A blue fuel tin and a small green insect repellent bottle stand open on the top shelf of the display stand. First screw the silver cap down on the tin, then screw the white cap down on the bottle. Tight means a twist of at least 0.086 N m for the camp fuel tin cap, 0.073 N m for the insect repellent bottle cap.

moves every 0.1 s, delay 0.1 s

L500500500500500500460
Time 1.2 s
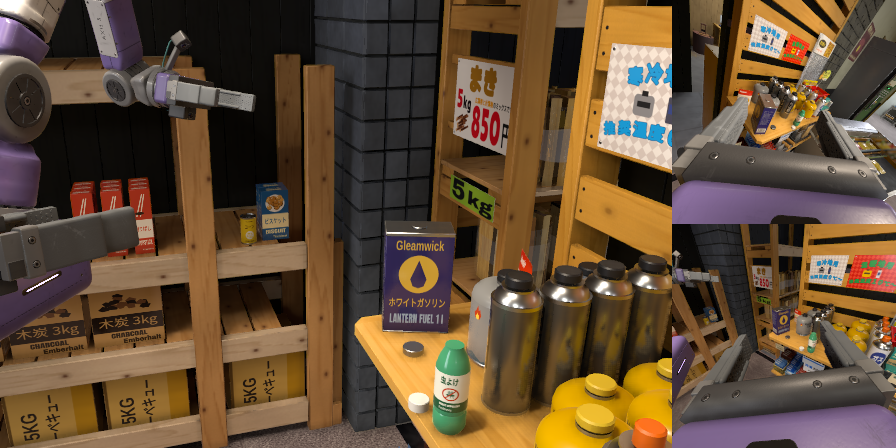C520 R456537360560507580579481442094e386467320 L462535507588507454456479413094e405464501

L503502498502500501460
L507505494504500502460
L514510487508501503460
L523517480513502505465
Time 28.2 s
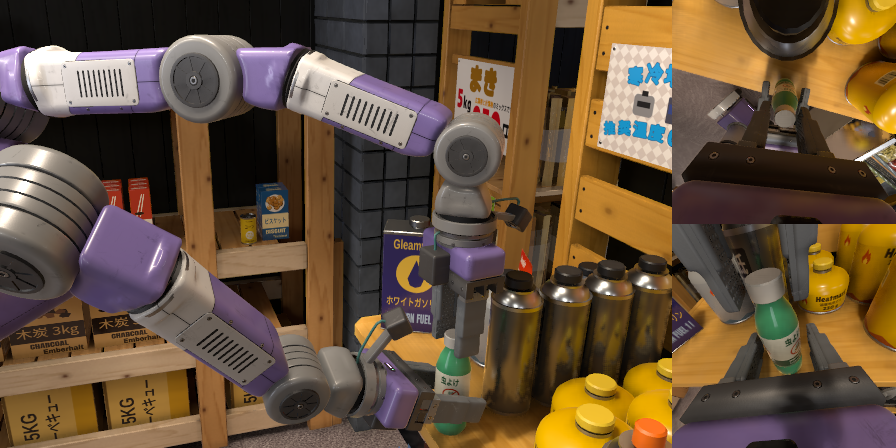C520 R542609409586534538540500408060e443538363 L538591408500600500538500408037e468517429

L500499500500500500500
hold
hold
R496498499 L500496500
R491496496 L500490500
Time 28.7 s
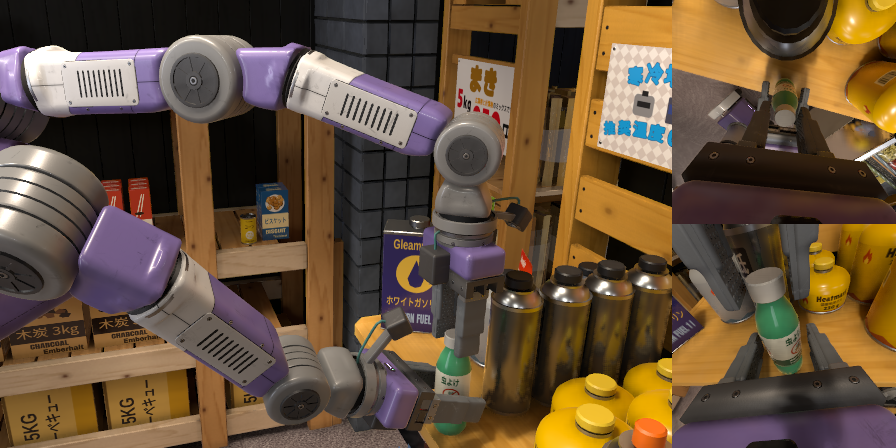C520 R542609410586534538540500408060e443537362 L538591408500600500538500408037e468517429

R483493492 L499481500
R477491489 L497473501e496478498
R473489488 L493468502
R473489488 L488469503
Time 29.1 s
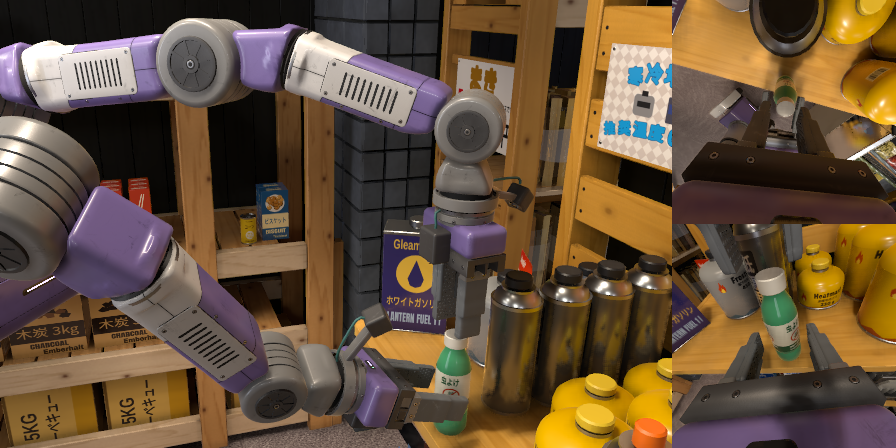C520 R534606406586534538540500408060e443527356 L537581408500600500538500408037e466507429

R478491490 L485474504
R486495493 L484480505
R493498497 L488487504
L493493502
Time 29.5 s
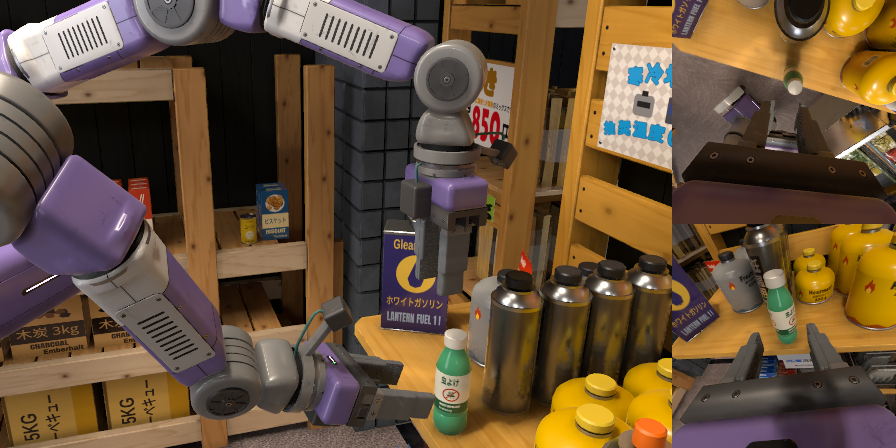C520 R525603402586534538540500408060e442521351 L531571410500600500538500408037e461492431

L497498501
hold
hold
hold
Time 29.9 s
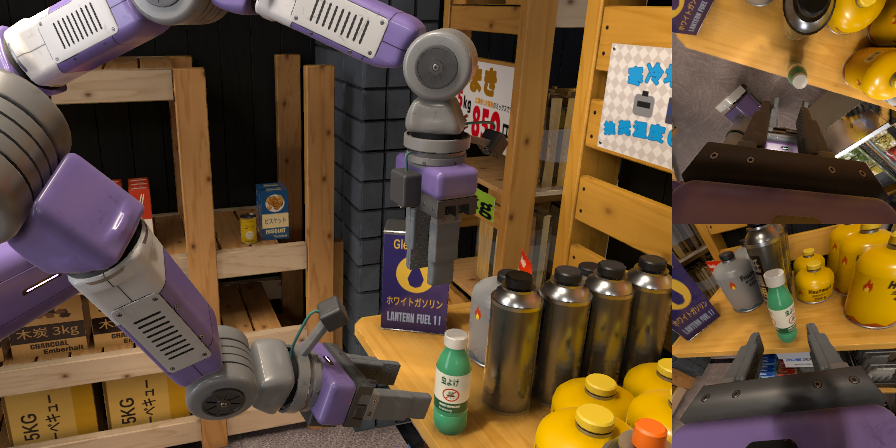C520 R525602402586534538540500408060e442521351 L530570410500600500538500408037e461491431

L500500500
hold
hold
hold
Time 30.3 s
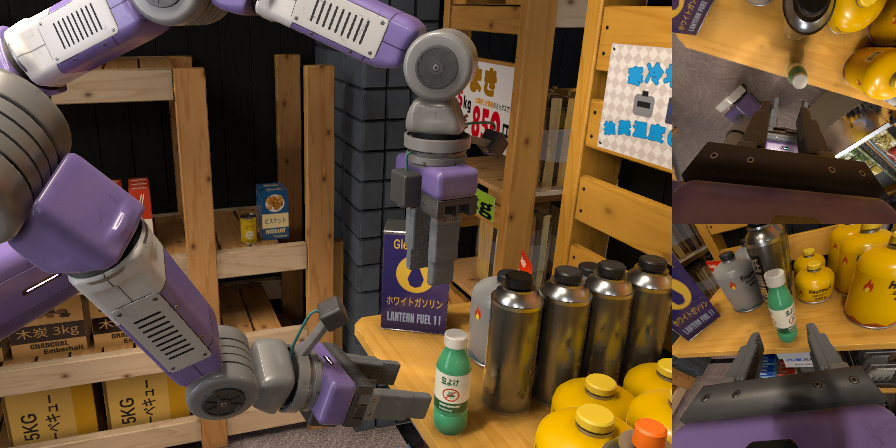C520 R525602402586534538540500408060e442521351 L530570410500600500538500408037e461491431

hold
hold
hold
hold
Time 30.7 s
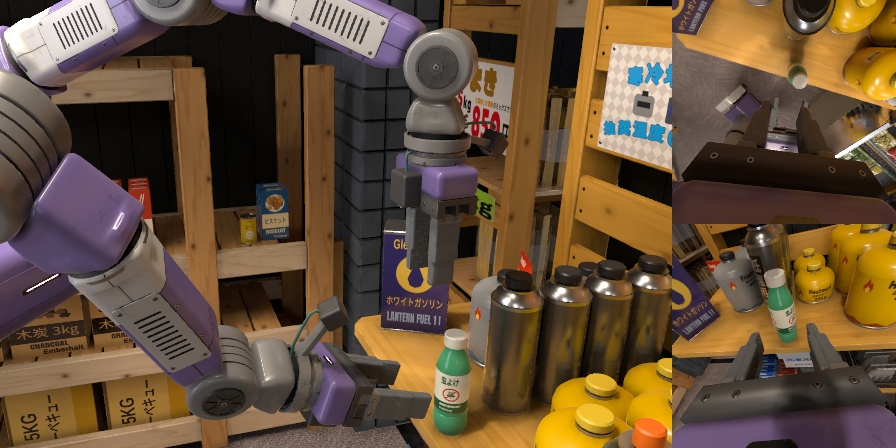C520 R525602402586534538540500408060e442521351 L530570410500600500538500408037e461491431

done
